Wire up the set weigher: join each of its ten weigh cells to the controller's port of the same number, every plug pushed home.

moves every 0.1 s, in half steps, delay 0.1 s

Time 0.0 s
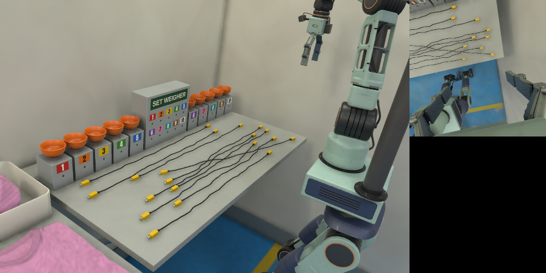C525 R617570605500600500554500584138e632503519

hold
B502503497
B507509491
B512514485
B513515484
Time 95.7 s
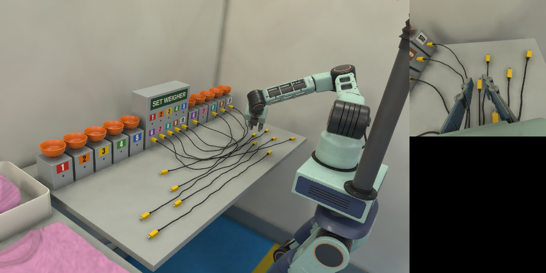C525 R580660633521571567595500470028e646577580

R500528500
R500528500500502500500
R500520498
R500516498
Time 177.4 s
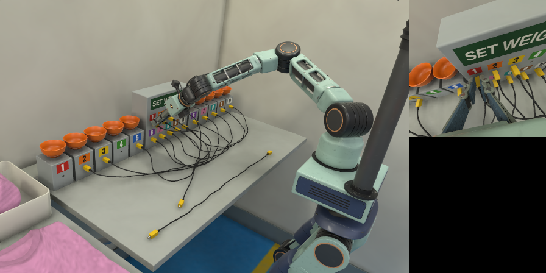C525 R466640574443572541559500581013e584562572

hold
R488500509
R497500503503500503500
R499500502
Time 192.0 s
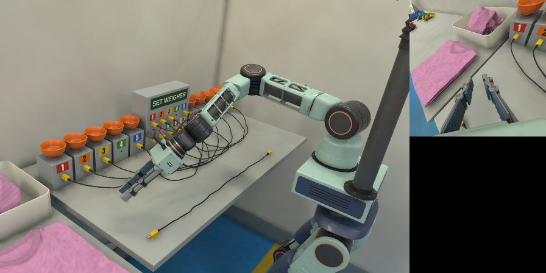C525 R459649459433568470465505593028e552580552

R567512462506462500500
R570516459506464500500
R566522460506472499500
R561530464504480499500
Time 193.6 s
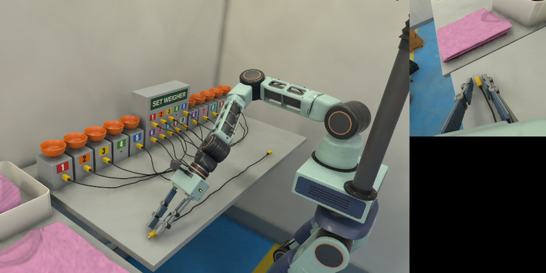C525 R483666445447571453434500575028e553586554

hold
R500502500
R500500500500502500472
hold
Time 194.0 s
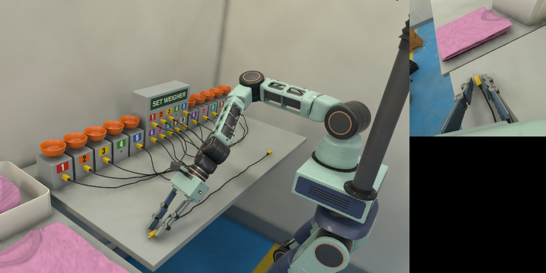C525 R483667446447571454435500576028e553588554

hold
hold
hold
hold
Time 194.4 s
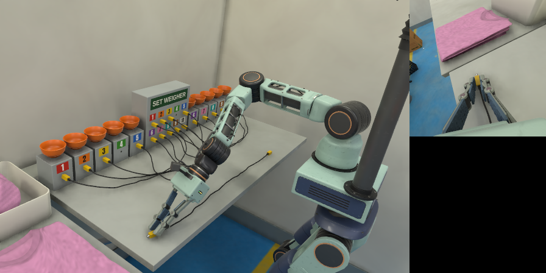C525 R483667446446571454435500576013e553588554

hold
hold
R500486506
R495470514
R492454525500502500500
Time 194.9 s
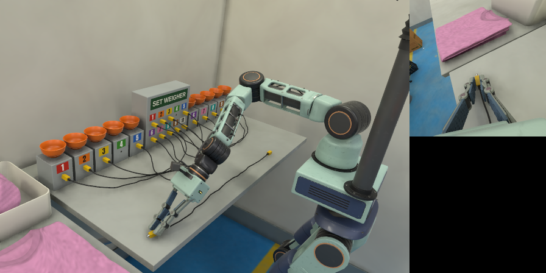C525 R483665446446570454435500576013e553585554

R487444538502506500500
R482438558500518500500
R476440574500530500500
R473456581500536500500
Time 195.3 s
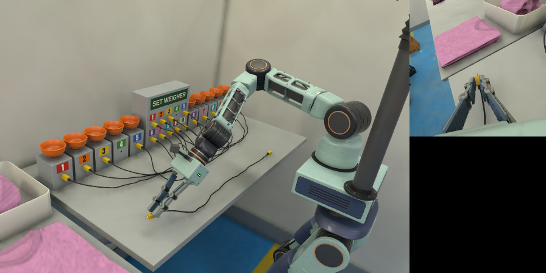C525 R480655454443571458440500580013e557576557

R472470584500540500500
R473484581500540500500
R476492576500538500500
R475496572502538500500
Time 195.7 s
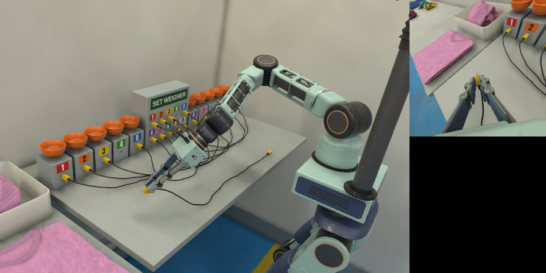C525 R475648472434571475465501594013e563574562

R475500572502538500500
R477502570500538500500
R477504572500540500500
R477506570502538500500
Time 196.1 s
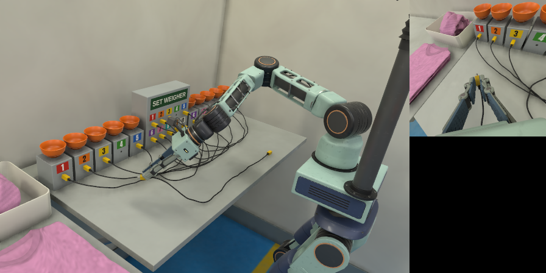C525 R469647490430571497496501600013e564575563

R474508569502538500500
R471510571500538500500
R470512576500538500500e485518489
R468512578502538500500e485522491
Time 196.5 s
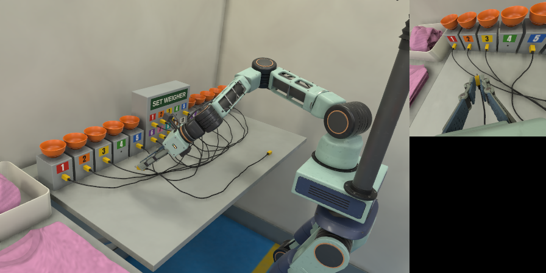C525 R464649503431571515521501598013e562576561

R465514581502538500500e482514486
R460516587502538501500e479514483
R456518588500534502500e479520483
R456520577500524500500e484522487
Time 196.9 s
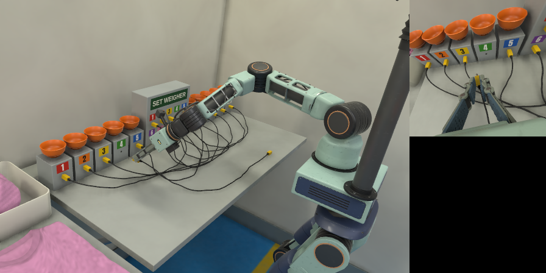C525 R456652521438571534548500588013e558580559

R460522562500512500500
R467520541
R475516525
R486510510
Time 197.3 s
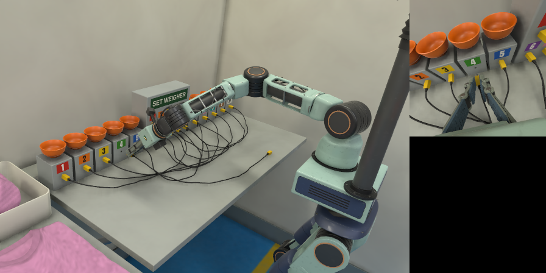C525 R447656535443571541558500581013e556584557

hold
hold
R500498500
hold
hold
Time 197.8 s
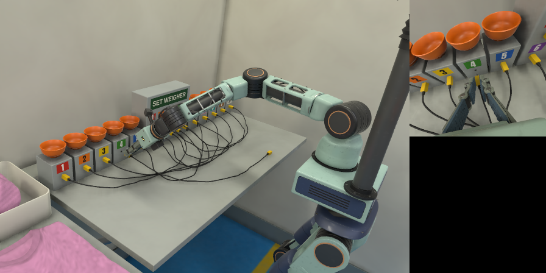C525 R446657537442571541558500582013e555585556

R493500504
R484500508500502502500
R480502511
R479500514
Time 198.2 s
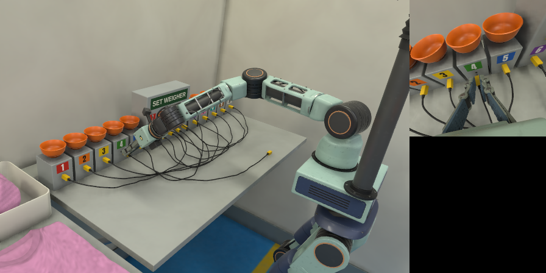C525 R443657538442571541559500581013e555585556

R478498518502500501500
R473500523e493512498
R473500525
R480498520
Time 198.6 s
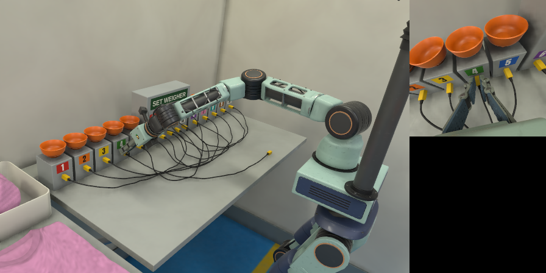C525 R441657540444572541559500581013e553586554

R488498511
R497500503501500506500
R498500500
hold
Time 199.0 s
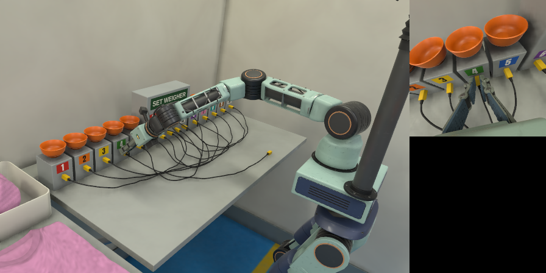C525 R441657540443571541558500581013e554586555

R497498503
hold
R497498503502500500515
hold
R497498503500500502500
R500500500
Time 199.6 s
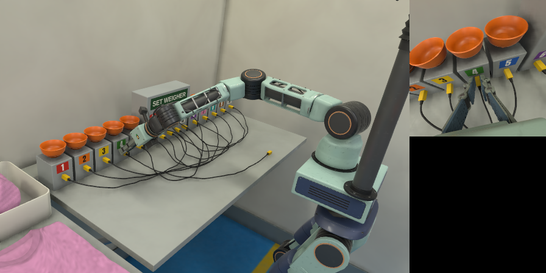C525 R441657540443571542559500581020e553586554

hold
hold
hold
R510486498
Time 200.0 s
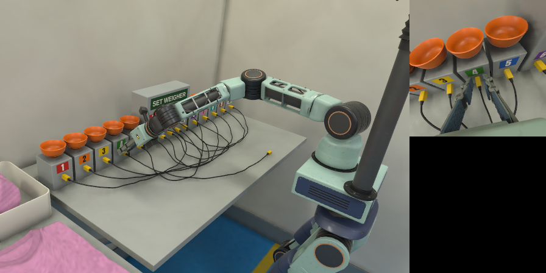C525 R441657540442570541558500581028e554586555

R522470496
R541456498
R561454503e540468535
R579452511500506500500e550468541
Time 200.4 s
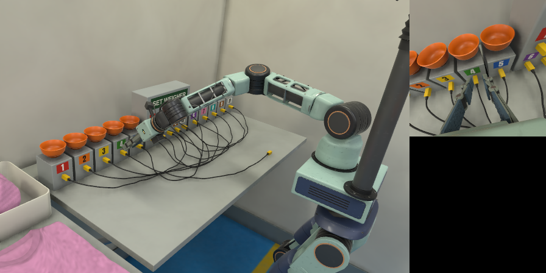C525 R447650539442570541558500581028e557581558

R593454517500512498500
R601460522500518498500
R603466525500524498500
R604474527500528498500e540476521
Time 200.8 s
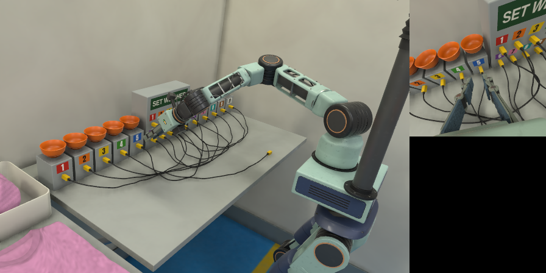C525 R468641543446570547566501575028e568573566

R603478529500530498500e538484519
R607482532500534498500e537484517
R607484532501536498500e535482516
R607490532501536498500e535488516
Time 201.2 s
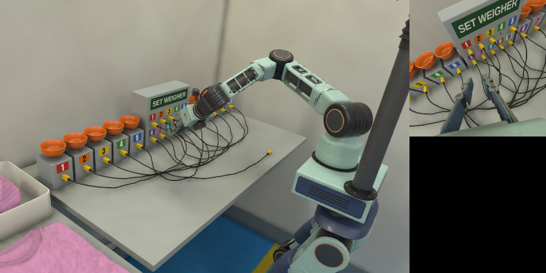C525 R490636549458570557581501559028e578569571

R608492536500538498500e535470508
R609496538500540498500e533434493
R606498537501540498500e532424488
R609502538500540498500e535428485
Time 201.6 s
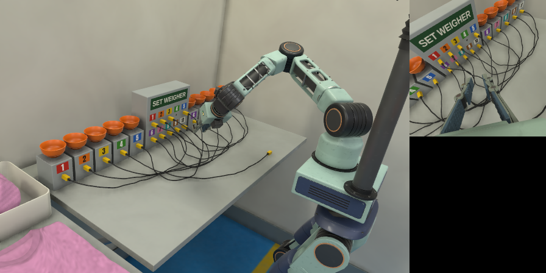C525 R513635557474570566593501536028e586561573

R607506541500540498500e540452494
R607508541500540498500e542458493
R605510539500540498500e542460493
R606512541500538498500
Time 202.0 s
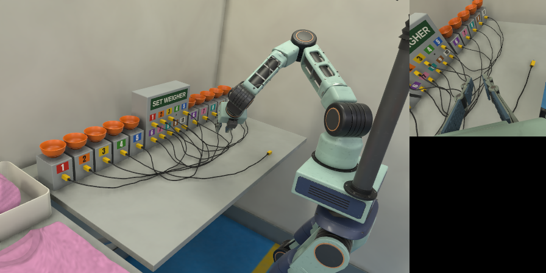C525 R536636565494570571600501508028e595549571

R604518542500536498500
R602522542500534498500e557504514
R601524540500532498500e561508513
R601528540500530498500e563510513
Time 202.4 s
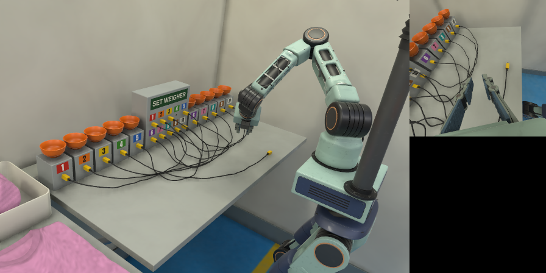C525 R558640574513571570598500482028e607546572

R595532540500528500500e563510511
R595540540500524500500e564514508
R590544539500520500500e562520507
R579548533e555524506
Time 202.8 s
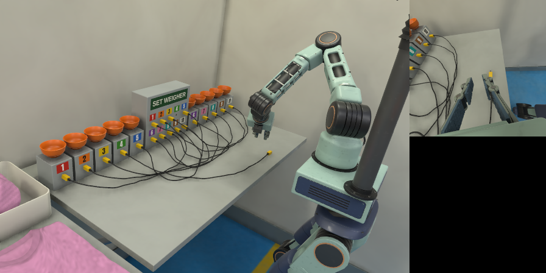C525 R579648583526571566593500463028e621548575

R562552525500504500500e552538511
R539546517e534540512
R521538509e513534511
R507520504e501518506
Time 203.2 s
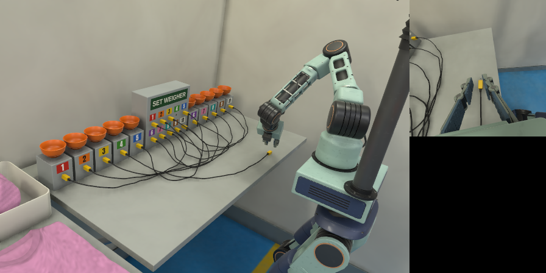C525 R591658588528571565592500460028e632555577

hold
hold
hold
R498516499500502500500
R498532499
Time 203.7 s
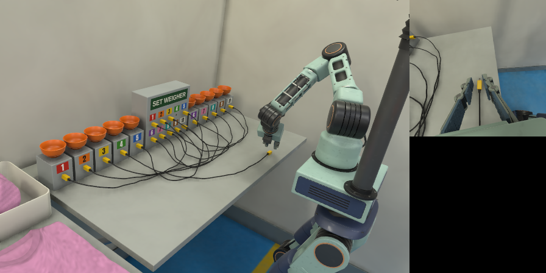C525 R592660589528571565592500460028e632558578

R498532500500502500500
R500522500
R500516498
R500512500
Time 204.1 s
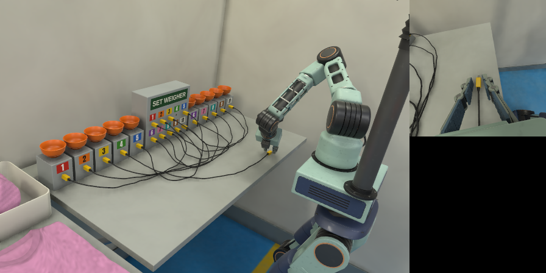C525 R591666589529571565591500459028e630562580

hold
hold
R500500498500500500472
hold
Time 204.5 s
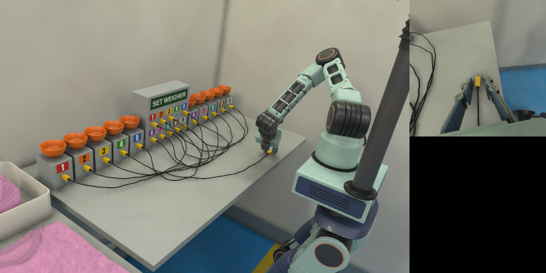C525 R591667589529571565591500459028e629564580

hold
hold
hold
hold
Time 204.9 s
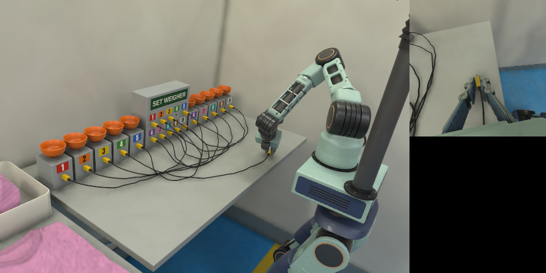C525 R591667588529571565591500459013e629564580

hold
hold
R494488500
R487472497
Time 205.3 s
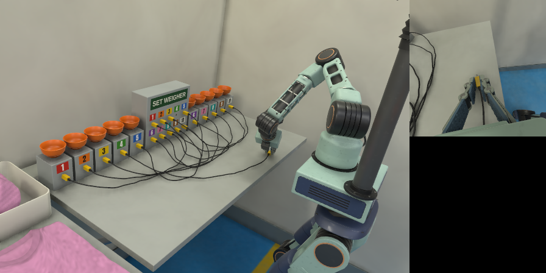C525 R591667588529571565591500459013e629564580

R478454495500498500500e498472490
R471442493500496500500e499464488
R459428494500486498500e497448480
R445422496500474498500e501436473
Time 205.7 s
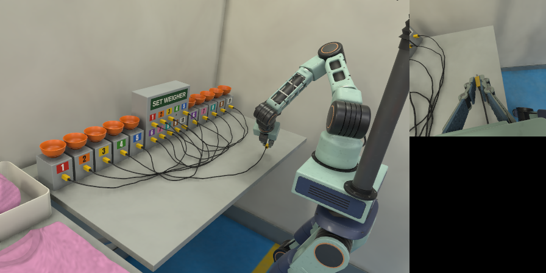C525 R586656587527571565592500461013e629558578

R435426496500466500500e505440472
R432436499500464502500e508452473
R428450502500462502500e507466478
R426460502500462500500e506474484
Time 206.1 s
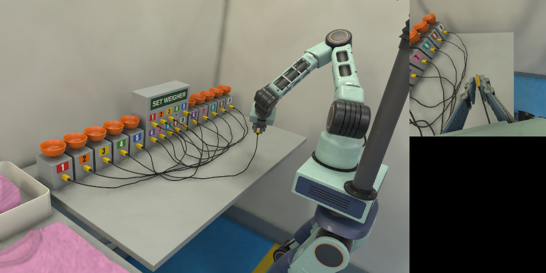C525 R572641586511571570599500485013e629545573

R427470506500462500500
R428476508500462502500
R430482508500464502500
R428486508500464502500
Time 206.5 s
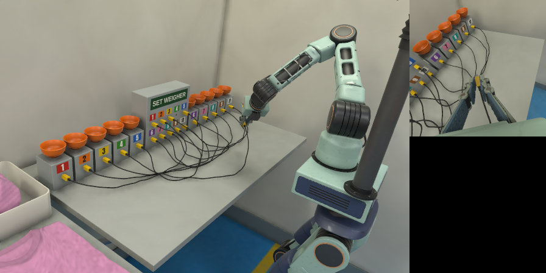C525 R556635587491571570599500513013e631541570

R428492510500462502500e511508501
R428494510500462502500e512514507
R426498511500462500500e508516508
R425502513500462500500
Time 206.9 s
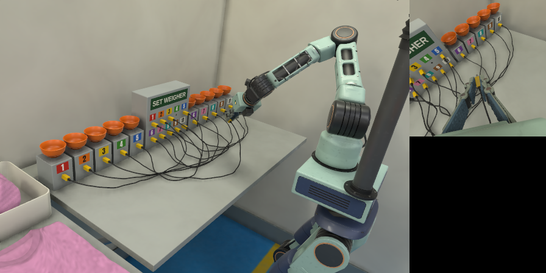C525 R540633589472571565592500540013e632541570

R425504515500464502500
R422506518499464502500
R416512519498462500500
R410514521500462500500
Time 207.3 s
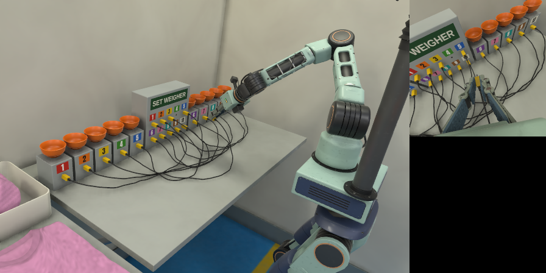C525 R523634593456571555578500563013e631545572

R407518524500464502500
R406520528500468502500
R418518527499480502500
R432514524e452530514
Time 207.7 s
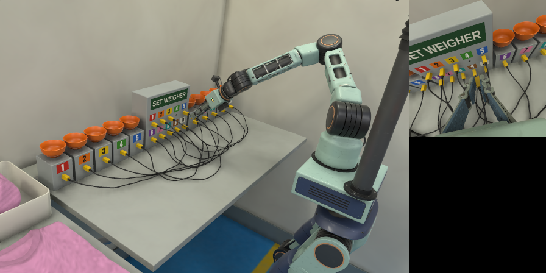C525 R503638598444571542559500580013e623551576

R452512521500498500500
R468510519
R484506510
hold
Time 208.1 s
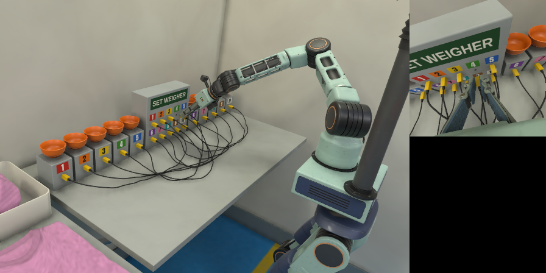C525 R493640603443571541558500582013e614555577

hold
R500500500
R498500500
R491500504500502500500
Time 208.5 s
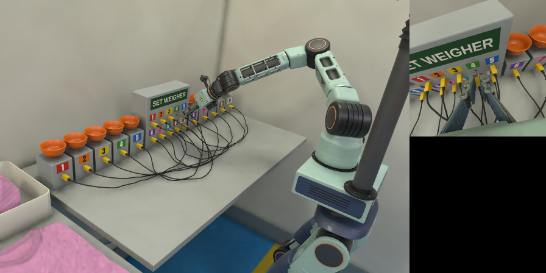C525 R493640603443571541558500582013e614556578

R482502511
R479502514
R477500514
R475500517502500501500
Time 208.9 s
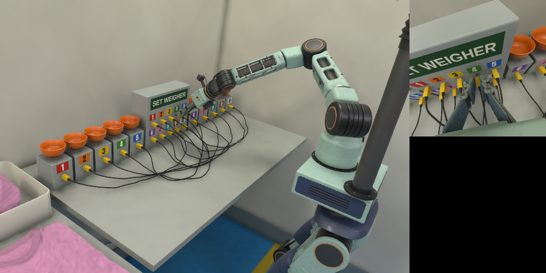C525 R490640605443571541558500581013e611556578

R471500522
R471500522503500503500
hold
R488500509
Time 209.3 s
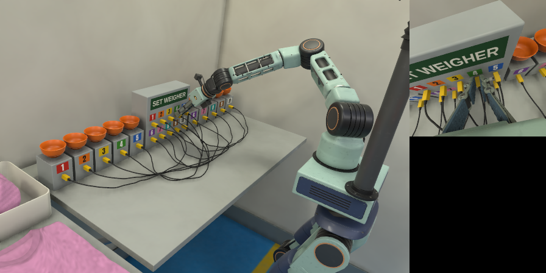C525 R488640606444572541559500581013e607557577

R497500503
R499500502501500504500
R499498502500500502500
hold
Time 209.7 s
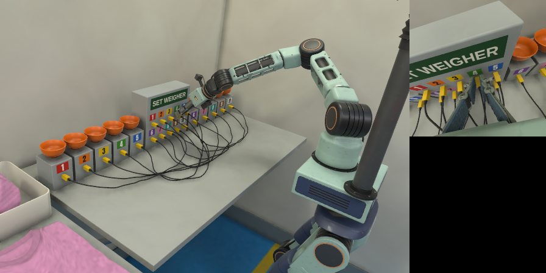C525 R488640606443571541559500581013e608557577

hold
R499498502500500502515
hold
hold
R498502499
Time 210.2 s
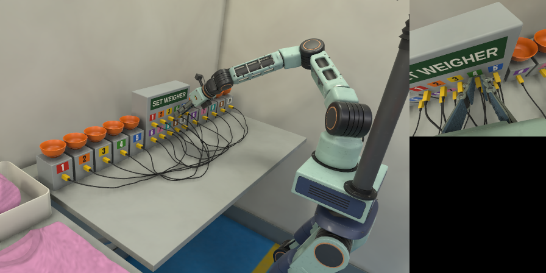C525 R488640606443571541559500581024e609557578

hold
hold
hold
R505490497
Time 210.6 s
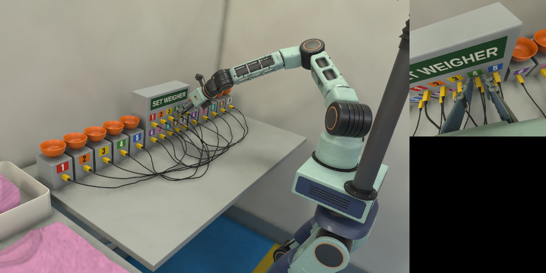C525 R488640606443571541559500581028e609557578

R514476490e515484496
R523464484e525474492
R532456479e531464486
R542448471e540452479
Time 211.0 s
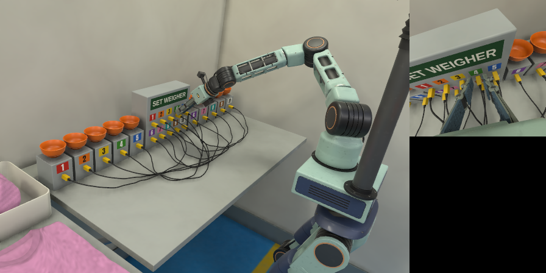C525 R491635604442571541559500581028e612553577

R549440465500500500540e549444475
R556440461500500500540e554442468
R558442460500500498540e557444463
R556446461500500498540
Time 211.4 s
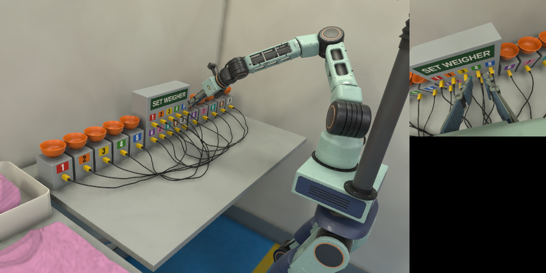C525 R501623597442570542559500581036e623542571

R553452464500500500540
R544462470500500500540
R531474477498500500540
R515488488498500500540
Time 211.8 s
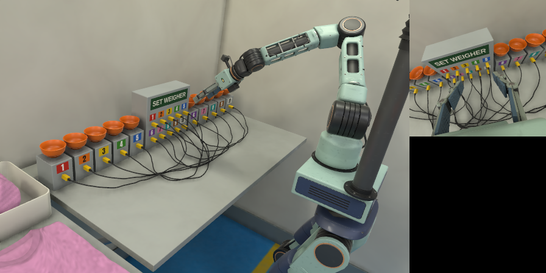C525 R512613589443570542559499581090e634532563

R503496497500500498534
hold
R498500500500500500500
hold
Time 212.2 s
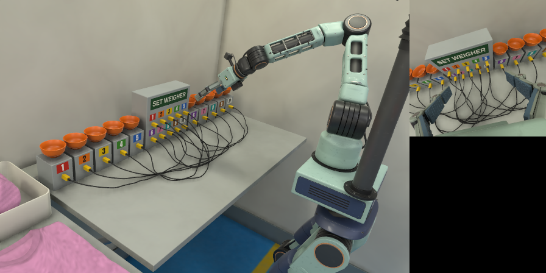C525 R514611587443571541559500581138e636530561

hold
hold
hold
hold
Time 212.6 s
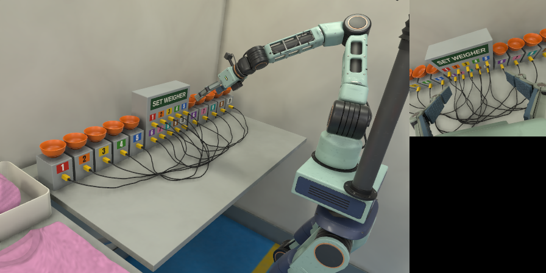C525 R514611587443571542559500581138e636530561

hold
hold
hold
hold
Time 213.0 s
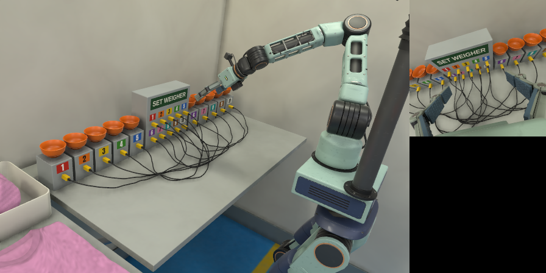C525 R514611587443571542559500581138e636530561

done
